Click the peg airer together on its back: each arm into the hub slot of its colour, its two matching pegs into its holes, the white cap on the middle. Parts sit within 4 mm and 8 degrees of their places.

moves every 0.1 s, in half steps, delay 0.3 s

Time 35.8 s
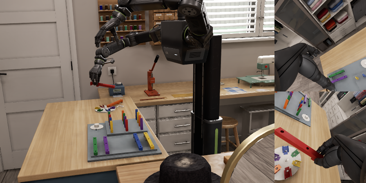C514 R434597692493600502466500406012t511530605i518554607m503555608r492534556l482533550e492535767 L467527577500600500594500535081t513510603i518411604m503410605r489410602l476412586e557486548

hold
hold
hold
R502502504500502500500
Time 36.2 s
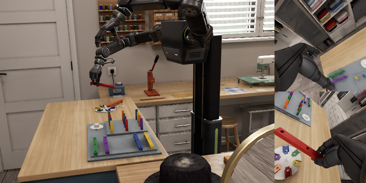C514 R434597691493600503466500406012t511530605i518554607m503555608r492534556l482533550e492536767 L468527576500600500594500535081t513510603i518411604m503410605r489410602l476412586e557486548

R500508508499506499500
R497524524496518499500
R491544543493532496500
R485564570490552496500
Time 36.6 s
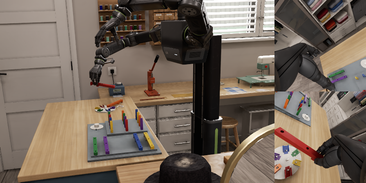C514 R434597692493600503465500406012t511530605i518554607m503555608r492534556l482533550e492536767 L467527577500600500594500535081t513510603i518411604m503410605r489410602l476412586e557486548

R481576590486566495500
R479584605481576497500
R478588609480578498500
R480590600483572501500
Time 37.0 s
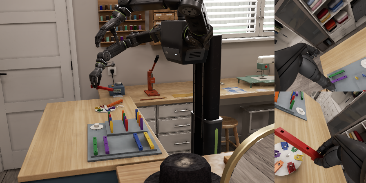C514 R432604699496600500448497414012t511530605i518554607m503555608r492534556l482533550e494536769 L467527576500600500594500535081t513510603i518411604m503410605r489410602l476412586e557486548

R483588584485562502500
R492580560489546503500
R496570537493530502500
R500550518
